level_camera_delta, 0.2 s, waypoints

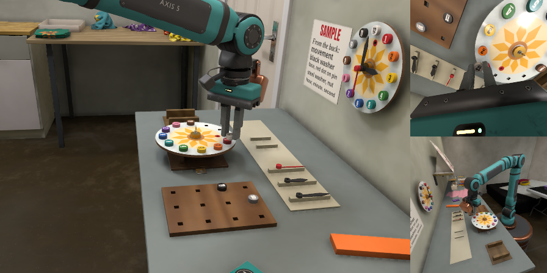R 75 327 766, 0 100 -1, -83 1 56, 19. Base. Camera 414, 2 41 91, 100 -5 0

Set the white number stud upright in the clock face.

R500506556500501501492 B500500500
